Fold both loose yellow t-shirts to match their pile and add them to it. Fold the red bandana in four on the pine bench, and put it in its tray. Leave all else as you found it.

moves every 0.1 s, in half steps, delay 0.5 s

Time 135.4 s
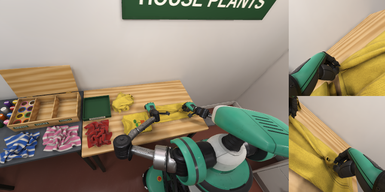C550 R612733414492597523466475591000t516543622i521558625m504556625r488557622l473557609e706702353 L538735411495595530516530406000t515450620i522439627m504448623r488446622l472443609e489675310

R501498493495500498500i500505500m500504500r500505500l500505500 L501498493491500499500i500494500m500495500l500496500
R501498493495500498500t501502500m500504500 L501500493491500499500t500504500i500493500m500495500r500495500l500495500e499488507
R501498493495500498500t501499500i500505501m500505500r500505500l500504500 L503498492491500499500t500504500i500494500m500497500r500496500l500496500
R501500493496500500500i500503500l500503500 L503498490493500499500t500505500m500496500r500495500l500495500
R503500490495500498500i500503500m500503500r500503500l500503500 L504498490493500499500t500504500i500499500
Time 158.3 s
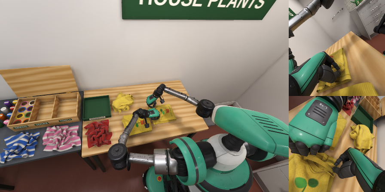C550 R541732415533594505407533486000t516539624i517553624m507545563r490543556l478541551e615665372 L548731385531594512412533465000t514460623i516446624m506455562r490457556l478458551e485672297

L500500500
hold
Rt504531485i506471484 L500500500499500503500t505471486i506528485
R499500503499502507500t502523490i504479490m500500502r500499502l500499501 L502498499497500508500t504479491i504521490m500501503r500502502l500501501
R498498501497504514500t501507498i501495498m500499507r500498506l501498505 L502498499494500513500t502495499i501506498m500501504r500504504l501501503
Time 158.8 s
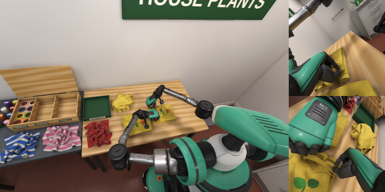C550 R541733415534594505407534486000t516539624i517553624m507545563r490543556l478541551e613666369 L548733385532594513413534465000t514460623i516446624m506455562r490457556l478458551e486673297

R500498500497504519500t499497500i499505500r500496507l501497506 L501498502493500516500t501505501i499497501m500501510r500501506l501502508
R501498497497504519500t499496501i499506501r500498507l501499507 L501498502493500516500t501507501i499494501m500501506r500501505l500501505
R499500498497504519500t500493501i499508501m500500502 L497498499493500516500t502508501i499492501r500500504l500501503
R497498497499504518500m500500502r500501503 L495498498493500516500t500505501i499495500m500500502r500500502l500500502
R494498496499504518500t500495500i499505500m500500502l500500501 L495498498493500516500t500504500i499496500m500500502r500500502
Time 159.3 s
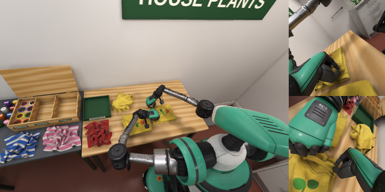C550 R540733415531595505406531487000t515539624i517553625m507545564r490542557l478541552e614666371 L548733385529595511412531465000t514460623i517445625m506456564r490458557l478459551e486673298

R495498498497504519500t500498500i500501500m500500502 L496496500494500517500m500500502r500500502
R497500497496504517500t500496500i499504500m500500502 L496498500494500517500t500504500i500496500m500500502r500500502
R497500497497504519500t500498500i500502500 L496498500494500517500r500500502l500501501
R492498497499502518500t500497500i500503500m499500502 L493498499492500518500
R490498497499500520500 L490498497492500518500
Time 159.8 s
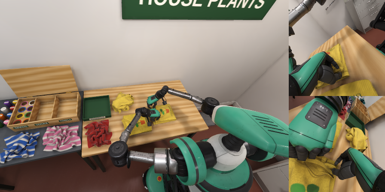C550 R539733414516599503402516489005t515533625i516561626m507544571r490540565l479539559e628669380 L547733385515599506408516464005t515468624i515439625m507457572r490459563l478461558e486671300

R490498496499500520500t500498500i500502500 L490498496492500518500t500501500e500488515
R488498496497500520500e519514503 L488498496492500518500i500499500l501500500
R488498496497500520500 L486494497492500518500
R485494495497500520500t500499500 L483494496492500518500t500501500
R484496493497500520500 L483496494492500518500
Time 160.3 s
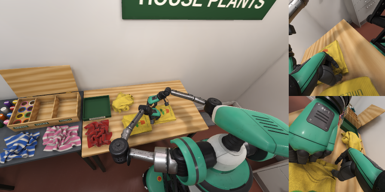C550 R537732414500600500400500492010t515529625i515565625m506544574r490540566l479539560e636673383 L545733385500600500407500463011t515472624i515435625m507457574r490459566l478461560e486670304

R483496494499500520500t500499500i499501500 L483496496492500518500t500502500i499499500
R483496494499500520500 L483494496492500518500
R483494496499500518500 L483494496494500517500
R483492494499500513500i500501500 L483492494494500513500i500499500
R481490495499500509500 L481490495497500508500
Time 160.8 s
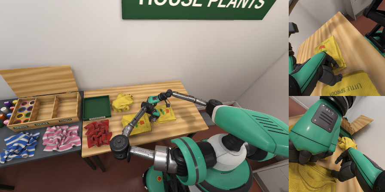C550 R533732413482598498402482492012t515527625i516566625m506544575r490540566l479539560e640677383 L540732383484598493408482464012t515472624i516434625m507457574r490459566l479461560e486668307

R482488492500500504500 L481486495498500505500
R485484495499500503500 L485484495
R493480499500502496500 L492480497502498495500
R501478502500502489500t501499500i500501500 L497478497504494490500i500499500
R508476503500504485500 L500476496507492486500
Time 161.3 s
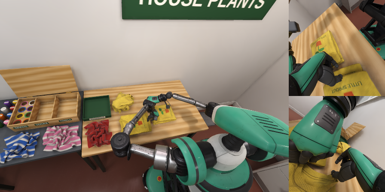C550 R528730411468595498405468492014t515526625i515566625m506544575r490540566l479539560e641682382 L536730382470595488412468465013t515473624i515433625m507457574r490459566l479461560e487667310

R513476506500504483500t500499500 L504476494507494486500t500501500
R521472509501504482500i500501500 L506474493507494484500
R527470513502504484500 L509472494507494484500
R533468517502504484500e515460516 L512470493507494484500
R538468519500504483500t500499500i499501500 L517468493509494486500t500501500i500499500
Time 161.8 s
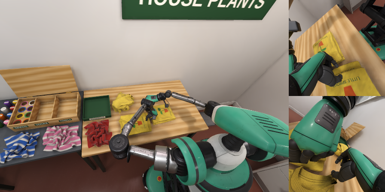C550 R526726411471596498404471493014t515526625i515567625m506544575r490540566l479539560e639680382 L533726381473596489412471463014t515474624i515433625m507457574r490459566l479461560e486665307

R543464521500504483500 L519466493507494486500
R550464523500504483500i499502500 L522464491507494484500
R558462526502504484500 L529460493507494484500
R560464526500504485500i500501500 L529464493507494486500
R539476517 L520476496505496491500
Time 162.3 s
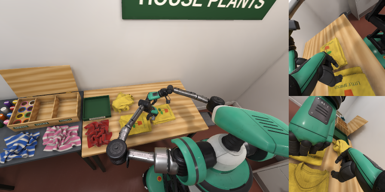C550 R533719414486599500401486497015t515525625i516568625m506544575r490540566l479539560e640671385 L536719380487599494411486456015t515475624i515432625m507457574r490459566l479461560e484663300

R515490505
R500500500499500498500
hold
hold
B499503500
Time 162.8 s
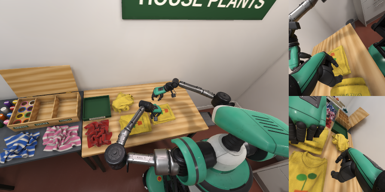C550 R547710420499600500400499501017t515525625i515569625m506544575r490540566l479539560e647663389 L542710378499600500413499451017t515475624i515431625m507457574r490459566l479461560e483661294

B499510500
B499520500
B499531500
L493502499499500498500 B499541501
B498548501
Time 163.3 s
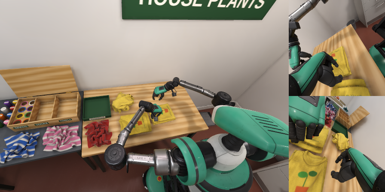C550 R547710420500600500400500501017t515525625i515569625m506544575r490540566l479539560e648662389 L542710378500600500413500451017t515475624i515431625m507457574r490459566l479461560e483660294

B498553500
B498556500
B498557500
B498555501
B498552501
